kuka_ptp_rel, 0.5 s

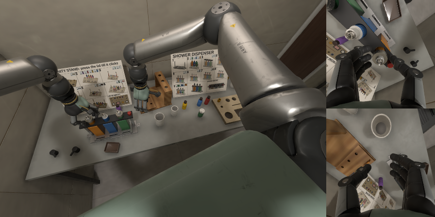R joints 100 22 -117 92 -67 9 18, 550 -123 167, -1 0 -100, -77 63 0, 44, tips 0 -32 145, 23 30 147, 0 30 147, -23 30 147. L joints 99 27 -114 87 -71 9 94, 580 167 183, 0 0 -100, -56 83 0, 44, tips 0 32 145, 23 -30 146, 0 -30 147, -23 -29 147. Torso joints 827. Base. Head -26 55. Camera 122 -31 743, 51 -25 -82, -43 -90 0

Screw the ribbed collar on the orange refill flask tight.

R: PTP_REL {A1 0.08, A2 0.00, A3 0.04, A4 0.03, A5 -0.07, A6 0.06, A7 0.03}
R: GRIP(43.9)
L: PTP_REL {A1 -1.05, A2 0.21, A3 1.65, A4 0.04, A5 -1.19, A6 -1.11, A7 57.24}
L: GRIP(43.5)
SET_torso({t1 -0.8})
